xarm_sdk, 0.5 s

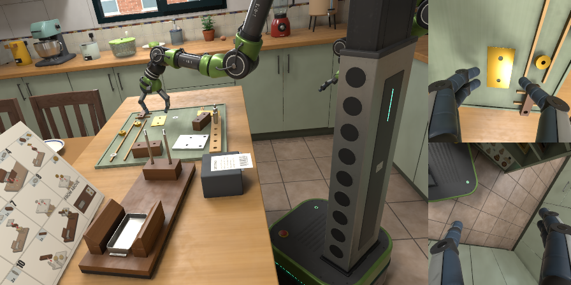R 151 -224 856, 42 -2 -91, 91 -4 42, 126, tips 0 -75 146, 12 74 147, -12 74 147. L 575 462 924, 0 0 -100, 62 78 0, 66, tips 0 42 146, 12 -42 147, -12 -41 147. Base. Camera -565 976 1386, 72 -50 -47, -62 -78 -11
right.set_servo_cartesian([151.4, -223.8, 855.8, 155.2, 0.0, 87.2])
right.set_gripper_position(850)
right.move_thumb(0.0, -74.9, 145.6)
right.move_index(11.5, 73.7, 146.7)
right.move_middle(-11.5, 73.7, 146.7)
left.set_servo_cartesian([575.5, 461.7, 924.2, -179.9, 0.2, 141.7])
left.set_gripper_position(447)
left.move_thumb(0.0, 42.2, 145.6)
left.move_index(11.5, -41.5, 146.6)
left.move_middle(-11.5, -40.9, 147.0)
base.move(0.0, 0.0, 0.0)

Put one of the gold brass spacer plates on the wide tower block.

right.move_index(11.5, 73.6, 146.8)
right.move_middle(-11.5, 73.6, 146.8)
left.set_servo_cartesian([575.9, 460.1, 891.9, -180.2, 0.0, 142.2])
left.move_thumb(0.0, 42.4, 145.6)
left.move_index(11.5, -41.4, 147.0)
left.move_middle(-11.5, -41.2, 147.0)
base.move(0.0, -0.1, 0.0)
